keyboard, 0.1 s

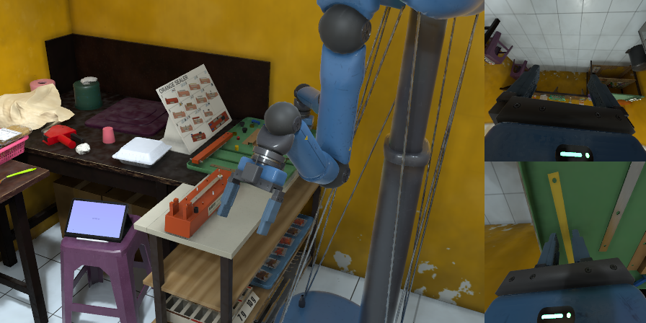R 264 896 1976, 0 100 -1, -95 0 30, 28. L 12 577 883, -35 82 -44, 78 0 -62, 94. Base. Camera 932, 1 45 89, 100 -2 0

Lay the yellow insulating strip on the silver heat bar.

R> d1 f7
